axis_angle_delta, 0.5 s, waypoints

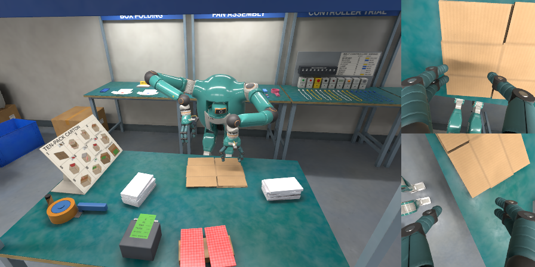R 504 -106 137, 22 18 -96, 96 -21 18, 99, tips 0 -59 146, 12 57 147, -12 58 146. L 601 166 88, -1 1 -100, 25 -97 -1, 72, tips 0 45 145, 12 -44 147, -12 -44 147. Base. Camera 1591 244 765, -86 -22 -46, -24 97 -1

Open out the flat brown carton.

right position: 3.8 13.5 -6.0; rotation: -0.45 -0.05 0.89 27.0; gripper: 9.9; thumb: 0.0 0.1 0.0; index: 0.0 0.0 0.0; middle: 0.0 -0.1 0.1
left position: 0.0 0.0 0.0; gripper: 7.3; thumb: 0.0 0.0 0.0; index: 0.0 0.0 0.0; middle: 0.0 0.0 0.0
